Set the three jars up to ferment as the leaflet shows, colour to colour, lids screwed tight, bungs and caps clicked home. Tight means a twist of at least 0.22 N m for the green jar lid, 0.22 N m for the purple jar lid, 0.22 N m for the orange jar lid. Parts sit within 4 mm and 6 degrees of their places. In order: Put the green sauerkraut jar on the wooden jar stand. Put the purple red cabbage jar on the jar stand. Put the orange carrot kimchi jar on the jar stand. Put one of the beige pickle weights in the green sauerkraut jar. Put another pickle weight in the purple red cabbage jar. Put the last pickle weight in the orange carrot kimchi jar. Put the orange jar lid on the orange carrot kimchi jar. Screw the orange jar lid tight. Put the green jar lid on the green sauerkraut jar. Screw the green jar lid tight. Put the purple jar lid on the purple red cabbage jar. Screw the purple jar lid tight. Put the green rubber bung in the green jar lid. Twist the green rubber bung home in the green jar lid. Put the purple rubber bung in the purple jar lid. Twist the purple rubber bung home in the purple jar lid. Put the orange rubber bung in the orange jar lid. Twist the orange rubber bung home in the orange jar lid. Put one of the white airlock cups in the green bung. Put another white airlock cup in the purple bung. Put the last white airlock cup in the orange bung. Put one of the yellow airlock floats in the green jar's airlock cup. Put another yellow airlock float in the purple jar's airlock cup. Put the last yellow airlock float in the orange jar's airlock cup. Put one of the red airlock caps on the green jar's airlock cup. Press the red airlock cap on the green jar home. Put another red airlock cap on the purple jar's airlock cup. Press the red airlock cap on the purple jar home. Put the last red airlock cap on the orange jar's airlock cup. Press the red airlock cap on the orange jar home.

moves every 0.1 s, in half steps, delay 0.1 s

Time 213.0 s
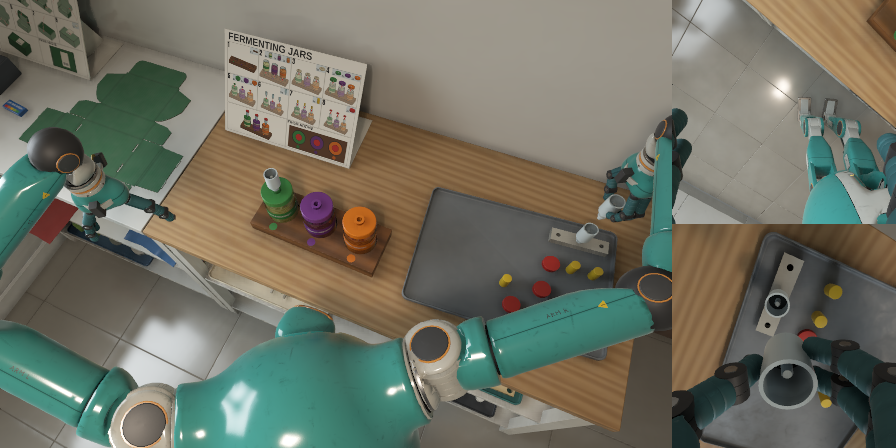C563 R629707366500600500511500401025t500479645i512521647m488521646e604657296 L386682348500600499598500519126t500575645i512426647m488426647e346649292

R392486513499486503500
R389496512499486503500t500511496
R387498513501486502500
R389498512501488502500
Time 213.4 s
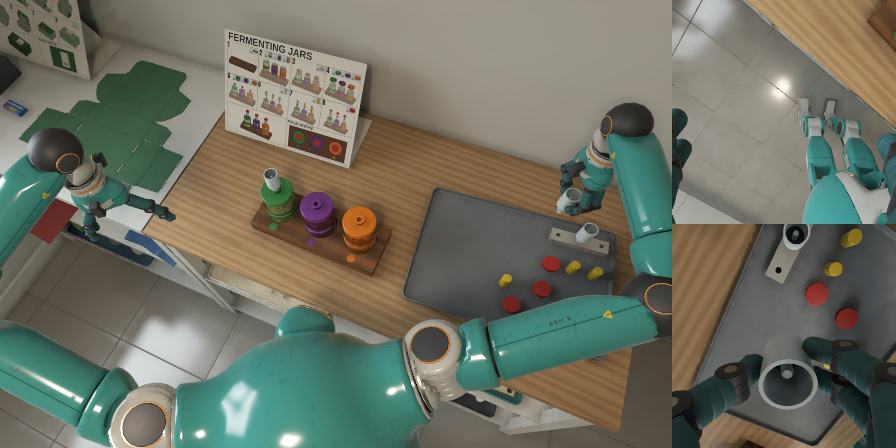C563 R605705369500600500522500402025t500479645i512521647m488521646e604656295 L386682348500600499598500519126t500575645i512426647m488426647e346649292

R389500512499488503500
R392502513498486501500
R390500514500486500500
R390500514501486502500
